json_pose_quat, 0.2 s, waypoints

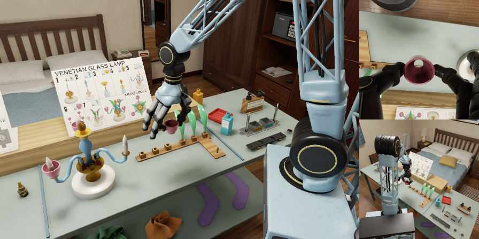R 528 -138 1105, 3 2 -100, 67 74 4, 46, tips 0 -36 175, 30 95 176, 0 33 178, -30 95 176. Base. Camera 283 652 1651, 22 -81 -54, -96 -27 1
{"arm": {"position": [0.528, -0.138, 1.105], "rotation": [0.012, 0.360, 0.933, 0.016], "gripper": 0.046, "thumb": [0.000, -0.036, 0.175], "index": [0.030, 0.095, 0.176], "middle": [0.000, 0.033, 0.178], "ring": [-0.030, 0.095, 0.176]}, "base": [0.000, 0.000, 0.000]}

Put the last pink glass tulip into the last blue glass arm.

{"arm": {"position": [0.576, -0.099, 1.135], "rotation": [0.016, 0.335, 0.942, 0.019], "gripper": 0.031, "thumb": [0.000, -0.022, 0.172], "middle": [0.000, 0.011, 0.172]}}
